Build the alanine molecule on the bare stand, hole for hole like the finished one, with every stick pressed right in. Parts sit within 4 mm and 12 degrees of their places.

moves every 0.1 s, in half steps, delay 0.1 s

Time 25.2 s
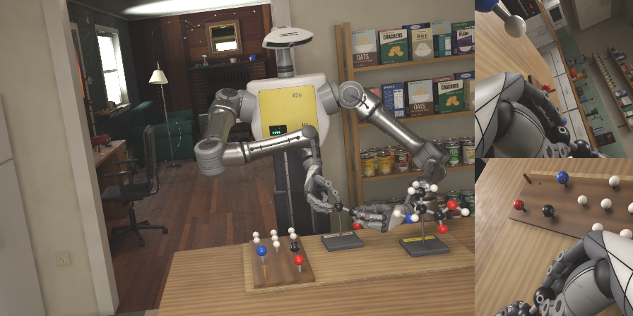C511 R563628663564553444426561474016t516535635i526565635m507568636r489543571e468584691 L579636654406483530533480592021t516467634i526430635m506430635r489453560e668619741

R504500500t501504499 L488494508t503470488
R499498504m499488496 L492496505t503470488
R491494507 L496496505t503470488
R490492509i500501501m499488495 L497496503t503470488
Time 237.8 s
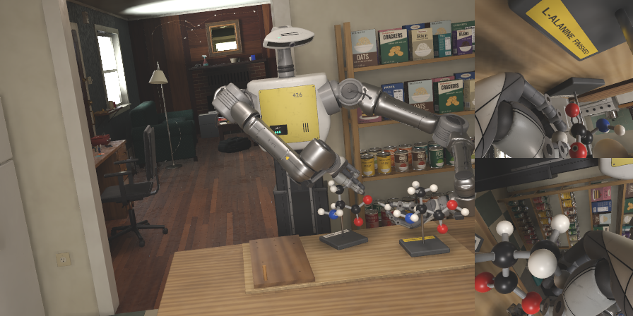C511 R584620662569572499507495600013t516536634i525565636m507565635r489544571e491541683 L608638659411455503540418460012t516465634i526438635m506436635r489454560e680592723

Lt500486496
R497496503 Lt500486495
Lt500486495
Lt500486495
Lt500486496
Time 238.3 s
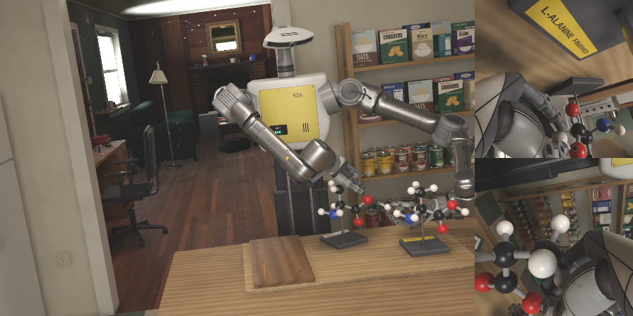C511 R584620662569572499507495600013t516536634i525565636m507565635r489544571e491541683 L607638659411455503540418460012t516465634i526438635m506436635r489454560e680592723

R497498503 Lt500486496
Lt500486496
R499500504 L495498502t500486496
R499506502 L491498501499500502500t500486496e490518498
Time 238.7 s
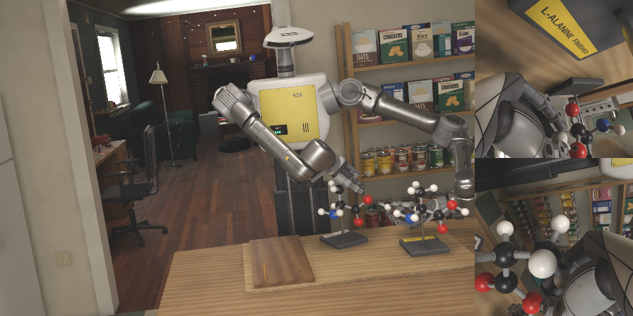C511 R584620662569572499507495600013t516536634i525565636m507565635r489544571e491541683 L607638659411455503540418460012t516465634i526438635m506436635r489454560e680592723

R502512501 L485500501498502506500t500486496e484528498
R503516499 L482500502498504506500t500486496e481532495
R503516499 L482500502498504506500t500486496e481530495
R500510500 L484498502498504506500t500486495e482526495
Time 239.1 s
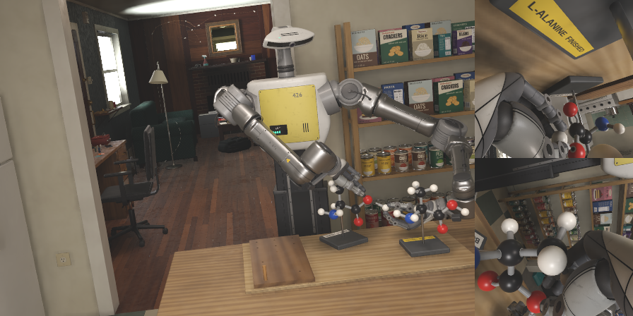C511 R585622662569572499507495600013t516536634i525565636m507565635r489544571e492543683 L605638659412453504542418460012t516465634i526438635m506436635r489454560e678596723

R499506502 L487496501t500486495e484522496
R499502502 L490494503t500486495e489516500
R501500503 L492494503t500486496e492512503
R503500503 L492494503t500486496
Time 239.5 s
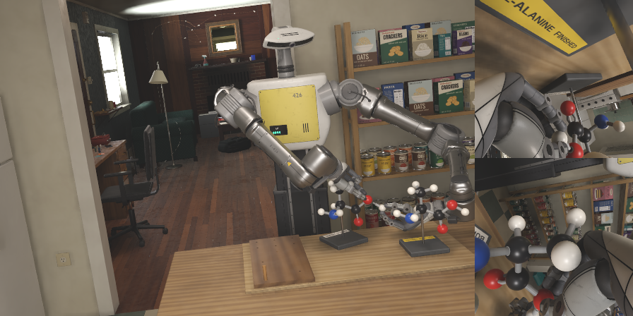C511 R585624661569572499507495600013t516536634i525565636m507565635r489544571e493545683 L603638659413451507543419460012t516465634i526438635m506436635r489454560e676600724

R503502503 L492494503t500486496
R501502503 L494494504t500486496
R502502501 L492494503t500486496
R502502501 L490492503t500486496
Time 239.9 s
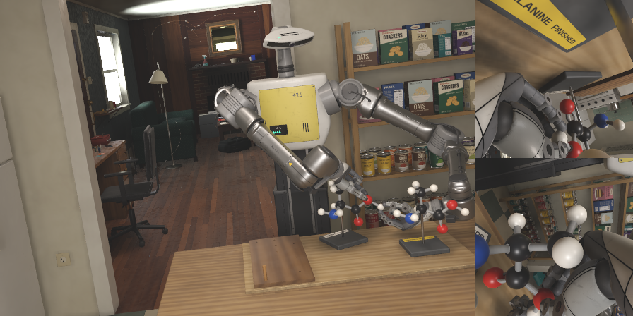C511 R586625661569572499507495600013t516536634i525565636m507566635r489544571e494546683 L602637659413451506543419460012t516465634i526438635m506436635r489454560e676601724

R501502503498502499500t500500501m499499500 L490492503t500486496
Lt500486496
Lt500486496
R501500503m500498499 Lt500486496
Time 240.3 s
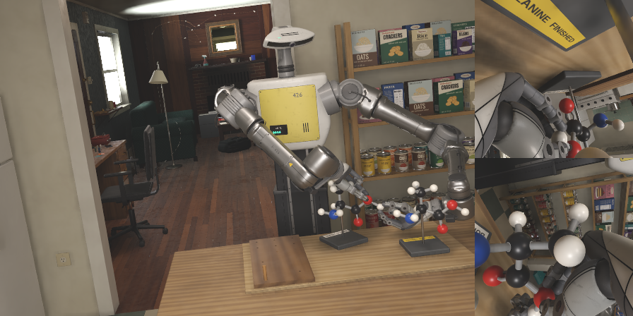C511 R586625661570572498507496600015t516535635i525565636m506567636r489544571e493546683 L601637659413451506543419460012t516465634i526438635m506436635r489454560e676601724

Rm500497499 Lt500486496
Rt500501499 L492494503t501480493i497511496m500508496
R501502503 L491492501496506500500t502470488i496516494m500513494r500500501
R504502501t500502499 L490490498494510500500t503469487i496517493m500514493
R506504502 L487488499t503469487r500499500
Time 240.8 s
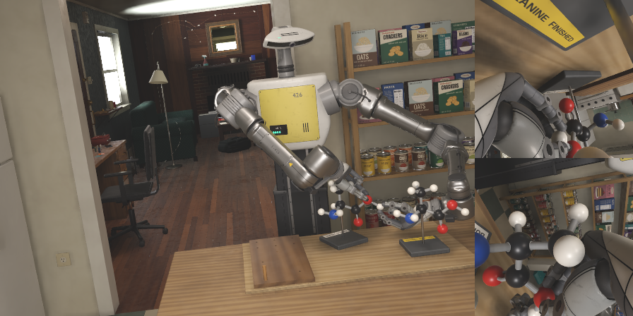C511 R586625661570572498507496600015t516535635i525565635m506566636r489544571e493546683 L601637659413451508542419460011t516465634i526438635m507436635r489454560e676601724

R506506502i500499500m501497499 L484488502t502469487
R509508504t500502500 L483486504t502470487m498514493r500500499
R512508502m501496499 L481482505t502470487
R510508502t500503500 L479482505t503470487i496516493
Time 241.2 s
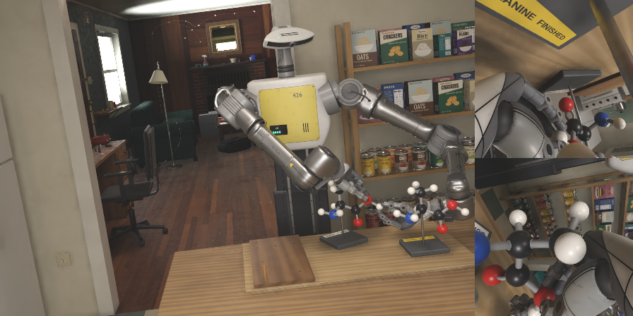C511 R587625661570572498507496600015t516535634i526566636m507566636r489544571e494546683 L601636659413452511541418460011t516464633i527438635m508436635r489453560e675601722

R510510502i500496499 L479484505t503470487
Ri499495499m499495498 Lt503470487
R506508502t501504499 L485486505t503470487
R499502504i498494499m499494498 L490488505t503471487
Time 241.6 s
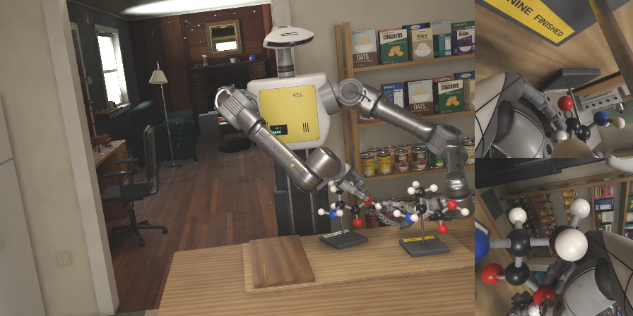C511 R587625661569572498507495600017t516534635i527568636m507567636r489544571e495547683 L600636659413452511541418460010t516463633i527438635m507436635r489454560e675600722

R494498504t501505499i498493498 L494492504t503471487
R488494504m500494498 L497496503t503470487
R486492503 L499498502t503471488
R488494504t501507498i499495498 Lt503471488m499515493
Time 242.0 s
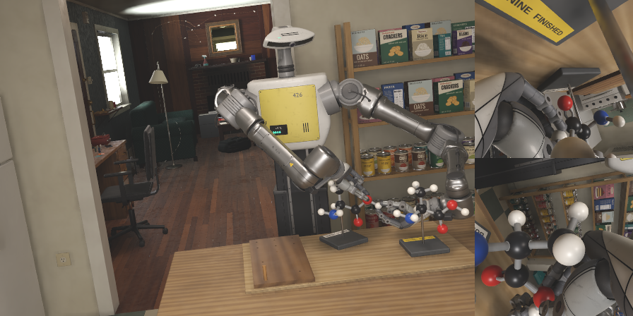C511 R586625661570572498507496600016t516534635i525566636m507565636r489544571e493546683 L600635659413451511541418460010t516463633i527438635m507436635r489454560e675600722

Ri500499500m500497498 Lt503471488
Rt500501500i501503501 Lt503470488
R499498502t499497501m500500499 Lt503470488
R497494503t499496501i501503501m500501500 L499498504498500499500t503474490i496515495m500513494
